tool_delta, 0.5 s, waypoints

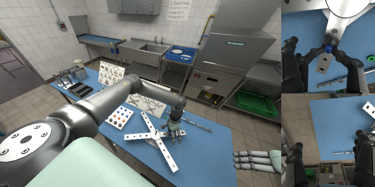R 449 452 50, 0 100 0, -86 0 50, 126, tips 0 -75 145, 23 74 147, 0 74 147, -23 74 147. L 226 704 311, 4 99 -12, -27 13 95, 14, tips 0 17 143, 23 -78 145, 0 -15 146, -23 -78 145. Base. Head 30 43. Camera 787, 0 69 72, 100 0 0

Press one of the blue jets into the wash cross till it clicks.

R501500499500500500500t500500500i500500500m500500500r500500500 L503499514500500500486t500474487i500500500m500539475r500499500 B501501500
